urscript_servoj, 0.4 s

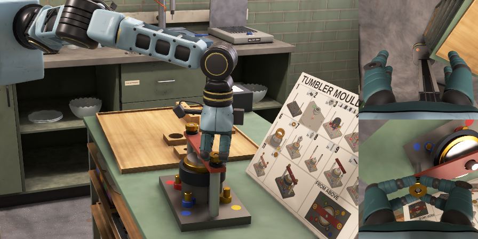R joints 53 114 -80 58 -65 77 85, 150 -766 140, 0 0 -100, 79 62 0, 4, tips 19 -10 107, 19 10 107, -19 10 107, -19 -10 107. L joints 101 36 -84 101 -79 100 -24, 453 113 247, 0 0 -100, 0 -100 0, 112, tips 19 66 131, 19 -66 131, -19 -66 131, -19 66 131. Torso joints 774. Base. Camera -579 -1435 576, 65 69 -32, 73 -68 1
servoj([0.9239, 1.9820, -1.3992, 1.0181, -1.1285, 1.3440, 1.4869]) # right
rq_move(246) # right
set_thumb([0.019, -0.010, 0.107]) # right
set_index([0.019, 0.010, 0.107]) # right
set_middle([-0.019, 0.010, 0.107]) # right
set_ring([-0.019, -0.010, 0.107]) # right
servoj([1.7564, 0.6367, -1.4727, 1.7576, -1.3825, 1.7457, -0.4254]) # left
rq_move(0) # left
set_thumb([0.019, 0.066, 0.131]) # left
set_index([0.019, -0.066, 0.131]) # left
set_middle([-0.019, -0.066, 0.131]) # left
set_ring([-0.019, 0.066, 0.131]) # left
set_torso([0.774])
set_base([0.000, 0.000, 0.0000])

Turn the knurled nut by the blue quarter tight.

servoj([0.8104, 1.9885, -1.3718, 1.0140, -1.0438, 1.3130, 2.5539]) # right
rq_move(255) # right
set_thumb([0.019, -0.007, 0.104]) # right
set_index([0.019, 0.002, 0.101]) # right
set_middle([-0.019, 0.002, 0.102]) # right
set_ring([-0.019, -0.002, 0.101]) # right
servoj([1.7551, 0.6391, -1.4731, 1.7595, -1.3834, 1.7443, -0.4260]) # left
set_base([0.000, 0.000, 0.0003])
